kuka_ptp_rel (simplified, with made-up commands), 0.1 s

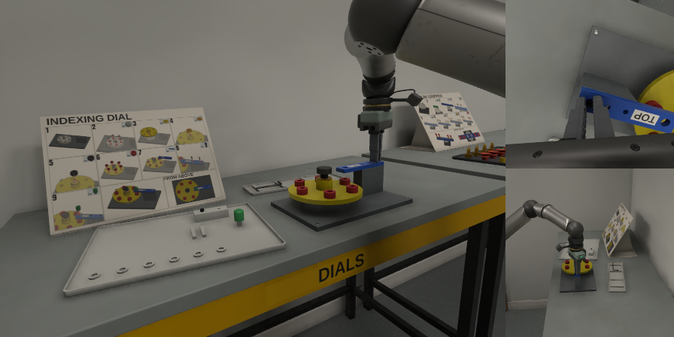R joints 47 61 -86 100 62 82 104, -28 -511 108, 0 0 -100, 92 38 0, 9. Torso joints 498. Camera 587 10 260, -42 -88 -22, -89 44 -6

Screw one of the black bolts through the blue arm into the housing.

PTP_REL {A1 -0.06, A2 -0.04, A3 -0.02, A4 0.07, A5 -0.02, A6 -0.03, A7 0.00}
GRIP(18.7)
